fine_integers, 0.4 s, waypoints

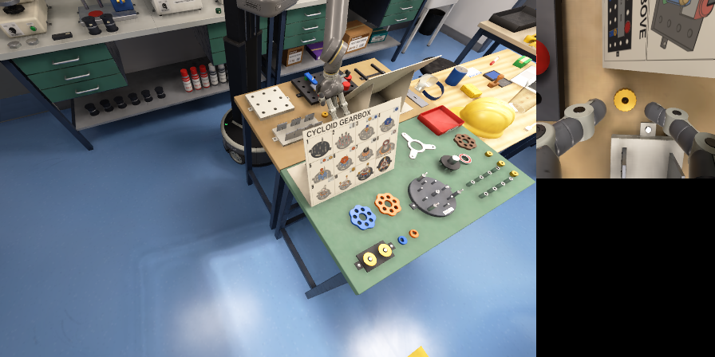R 593 -215 882, 9 18 -98, 89 -46 0, 42, tips 0 -33 175, 30 125 157, 0 31 178, -30 124 157. Base. Camera 853 -1098 1588, -29 45 -84, 81 59 4
59326,-21494,88164,-25851,-15630,-2676,4163,0,-3346,17535,3034,12482,15692,0,3147,17846,-3034,12409,15740,0,0,0

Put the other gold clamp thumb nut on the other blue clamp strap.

59424,-21290,84319,-25826,-15649,-2659,4165,0,-3358,17528,3034,12441,15719,0,3137,17852,-3034,12379,15762,13,0,-5
